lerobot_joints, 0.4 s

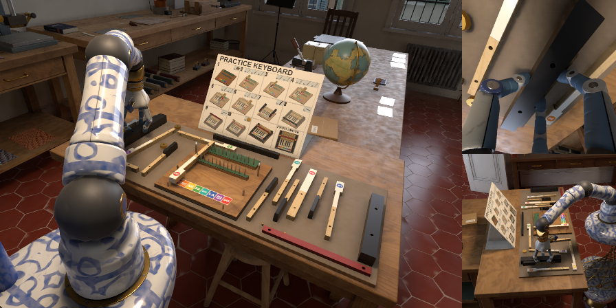R joints -36 53 2 59 -2 67 -52, 545 362 45, 0 0 -100, 0 100 0, 46, tips 0 -23 148, 29 20 148, -28 20 147. Torso joints 495. Base. Camera -172 -371 585, 75 37 -55, 47 -88 5
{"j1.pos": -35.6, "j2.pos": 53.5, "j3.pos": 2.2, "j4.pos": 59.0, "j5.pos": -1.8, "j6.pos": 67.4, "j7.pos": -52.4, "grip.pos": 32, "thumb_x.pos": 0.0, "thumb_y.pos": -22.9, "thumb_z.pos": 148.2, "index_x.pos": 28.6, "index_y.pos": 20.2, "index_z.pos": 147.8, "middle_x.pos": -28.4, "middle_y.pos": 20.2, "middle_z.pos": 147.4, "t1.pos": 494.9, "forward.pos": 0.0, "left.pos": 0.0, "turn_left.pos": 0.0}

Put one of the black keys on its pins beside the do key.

{"j1.pos": -35.3, "j2.pos": 52.8, "j3.pos": 2.3, "j4.pos": 60.1, "j5.pos": -1.8, "j6.pos": 66.9, "j7.pos": -52.7, "grip.pos": 22, "thumb_x.pos": 0.0, "thumb_y.pos": -1.8, "thumb_z.pos": 137.4, "index_x.pos": 21.8, "index_y.pos": 1.4, "index_z.pos": 143.6, "middle_x.pos": -21.6, "middle_y.pos": 1.4, "middle_z.pos": 142.6, "t1.pos": 494.9, "forward.pos": 0.0, "left.pos": 0.2, "turn_left.pos": 0.0}
